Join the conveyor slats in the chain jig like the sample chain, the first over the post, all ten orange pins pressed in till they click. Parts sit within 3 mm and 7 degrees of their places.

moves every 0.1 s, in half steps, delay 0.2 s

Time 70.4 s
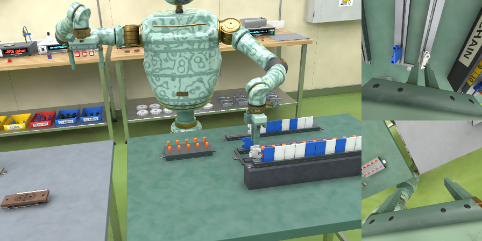C525 R398590598500600500400500505110e362564653 L566662554499600499516500401016e600607619

hold
L500512500
L500524500502500499500
L499528503
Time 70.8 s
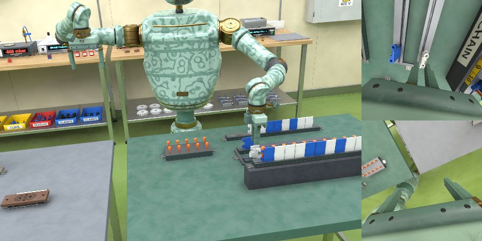C525 R398590598500600500400500505110e362564653 L566664554499600499515499401016e600607619

L500524500
L500516500
L501508502498500501484
hold
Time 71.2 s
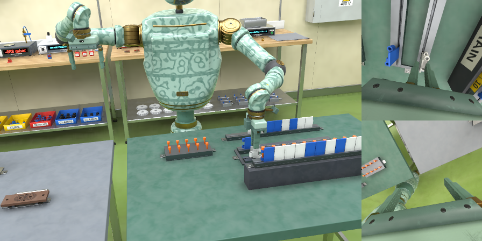C525 R398590598500600500400500505110e362564653 L566668554499600500516500401016e598609619

hold
hold
L500496500
L500480500
L500460500499504498500
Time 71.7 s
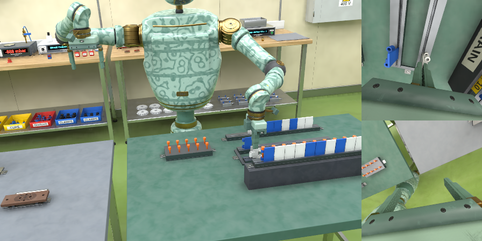C525 R398590598500600500400500505110e362564653 L566669554499600499515500401003e598609620

L501436502499524498500
L500424506500550500500
L498432520500580500500
L498450532502600499500e521492512
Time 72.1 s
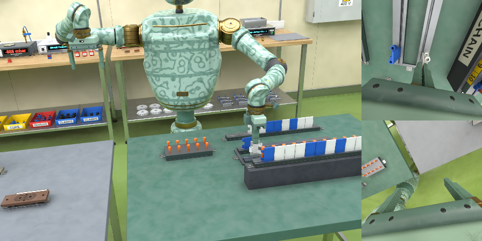C525 R398590598500600500400500505110e362564653 L566659555500600499504499400003e601604619

L497470546502608499500
L495486553502608499500
L496496556502608499500
L495500559502610499500e522514533
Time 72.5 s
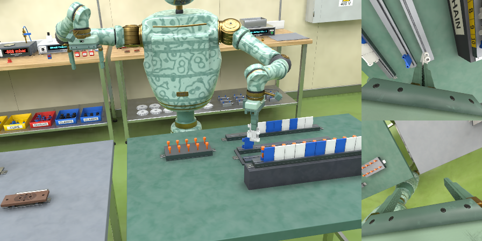C525 R398590598500600500400500505110e362564653 L565650562500600499437499422003e606603623

L495500559500610500500e520516533
L494502557500610500500e520514533
L496506556502608499500e517514532
L496510556502610499500e514518533
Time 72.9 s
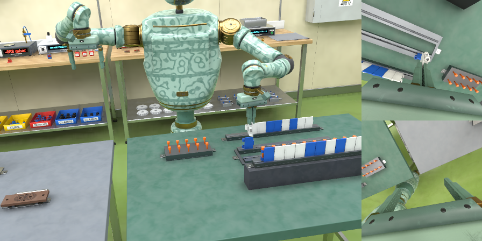C525 R398590598500600500400500505110e362564653 L564649574500600499400499491003e611606630

L497516554502610499500e512522534
L498522549500608500500e508524535
L497532547500608500500e505530539
L498538549499604498500e503532541
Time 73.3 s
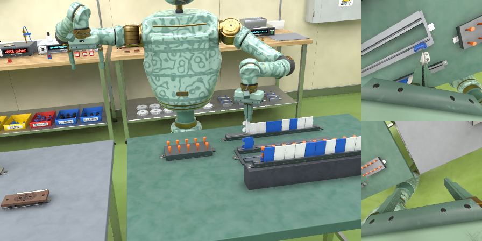C525 R398590598500600500400500505110e362564653 L563653586499600499431500572003e614611637

L496542563499578498500e508528548
L494542574500548500500
L492532568500522500500
L493518549
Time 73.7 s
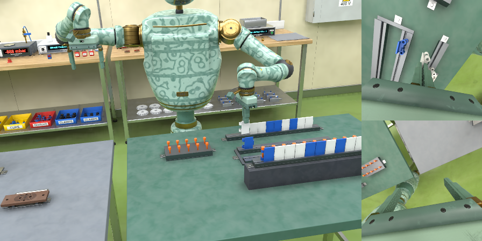C525 R398590598500600500400500505110e362564653 L563660597500600499479501598003e615616648

L496508525
L499502509
hold
hold
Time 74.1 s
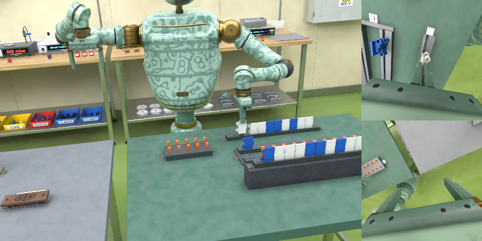C525 R398590598500600500400500505110e362564653 L561664606500600499485501599003e617617652

L500508500502500499500
L501518502503500497500
L501522502
L503518501
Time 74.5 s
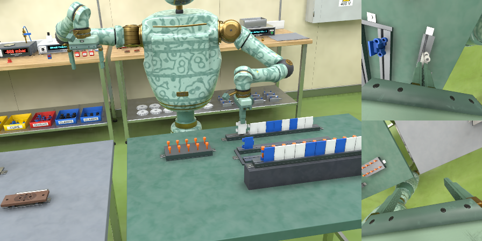C525 R398590598500600500400500505110e362564653 L562667606501600501485500599003e616617652

L510512503
L516504503
L522500503
L522500503e510492516
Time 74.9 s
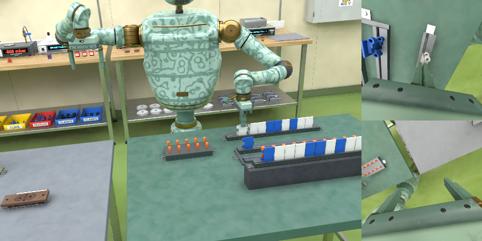C525 R398590598500600500400500505110e362564653 L563669606502600500485500599003e617618653

L514500504
L505500502500500500513
hold
L500498500
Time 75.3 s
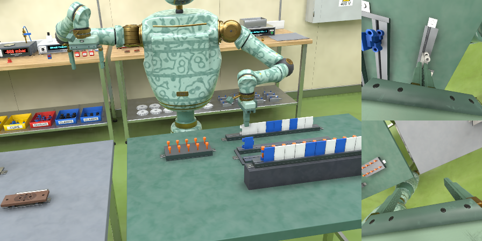C525 R398590598500600500400500505110e362564653 L566669607501600500485500599016e618617656

hold
hold
hold
L500482500
L501466496
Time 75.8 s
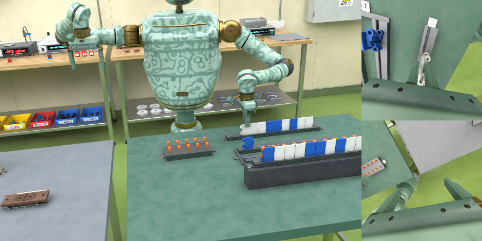C525 R398590598500600500400500505110e362564653 L566669607501600501485500599016e618616656

L499464477
L495472455
L493486424498500501500
L492496401e452528440
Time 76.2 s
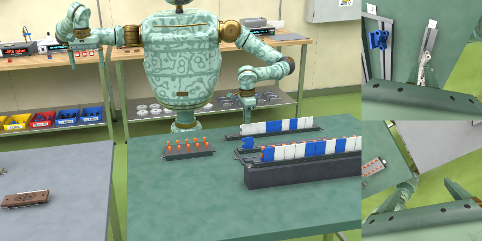C525 R398589598500600500400500505110e362564653 L566662602501600501485500599016e618614650

L489502394e443530437
L489502398499502503500e443522439
L492502420
L495502447
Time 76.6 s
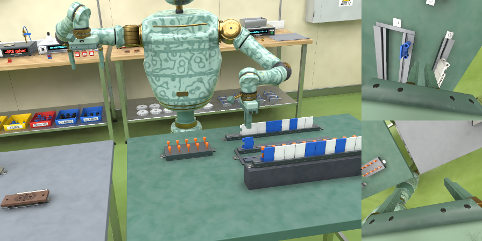C525 R398590598500600500400500505110e362564653 L564662581500600500485500599016e607619637

L499500473
hold
hold
hold
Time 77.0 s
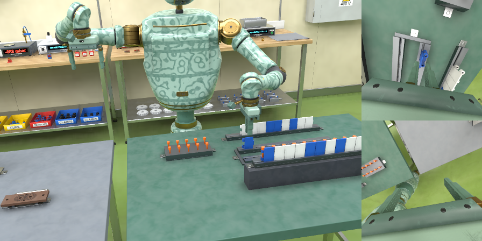C525 R398590598500600500400500505110e362564653 L563662573500600500485500599016e603620633

L501512502
L501524502
L501528502500498500500
L500524500
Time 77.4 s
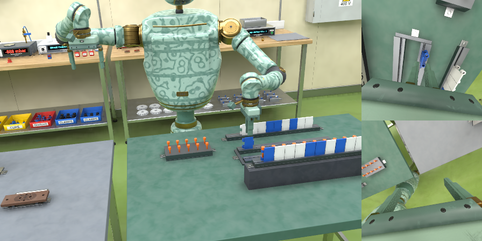C525 R398590598500600500400500505110e362564653 L564664574500600500485500599016e602621634

L498516501
hold
hold
L500500500498500501484
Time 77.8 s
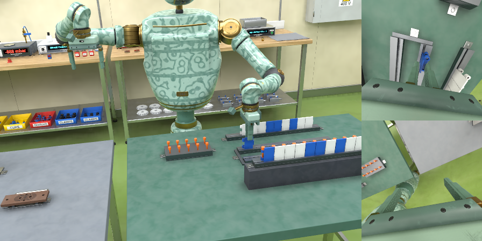C525 R398590598500600500400500505110e362564653 L563668574500600500484500599016e601623634

hold
hold
hold
L501496502
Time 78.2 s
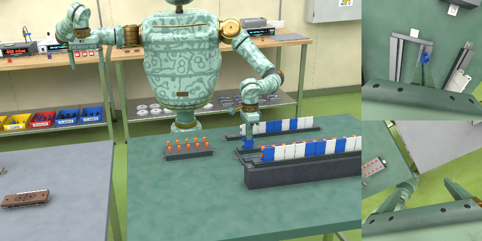C525 R398590598500600500400500505110e362564653 L563669574500600499484501599003e602623635

L501486502
L501474502
L496468514
L493472530
L485482554e519496519
